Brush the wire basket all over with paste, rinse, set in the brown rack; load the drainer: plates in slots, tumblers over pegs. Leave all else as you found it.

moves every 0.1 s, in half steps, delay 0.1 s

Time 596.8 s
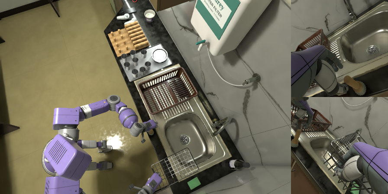C570 R506806229516598514569478569000t519549622i522556627m505542620r490543556e430802169 L500825308500600500415500448042t515482624i524425625m506425625r490460566e432800351

Re513554553 Le500494504
Re514550561
Re514544565
Re517552587
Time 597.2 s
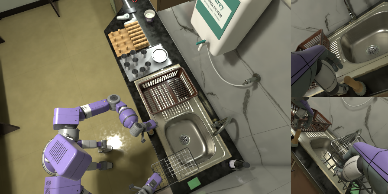C570 R506806230517598514569478569000t519549622i522556627m505542620r490543556e431809176 L500825308500600500415500448042t515482624i524425625m506425625r490460566e432799351

Re523566620
Re515540587
Ri497478490e511520555
hold
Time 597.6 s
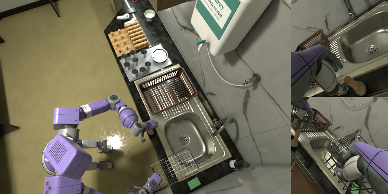C570 R506806229517598514569478569000t519549622i522556627m505542620r490543556e434817191 L500825308500600500415500448042t515482624i524425625m506425625r490460566e432799351

hold
hold
Ri495479491 L500502498
L498512496t500495500i500505500m500505500
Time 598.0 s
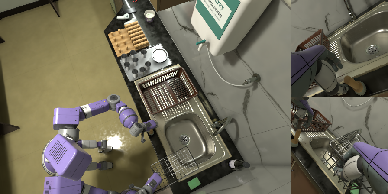C570 R506806229517598514569478569000t519549622i524555627m505542620r490543556e434818194 L500825308500600500415500448042t515482624i524425625m506425625r490460566e432799351

L497528494
L497552494t500499500i500501500m500501500
Rm499495497 L497570494t500492499i500504499m500503499r500500499
R500500500502500500500 L498578496t500499500i500501500m500501500
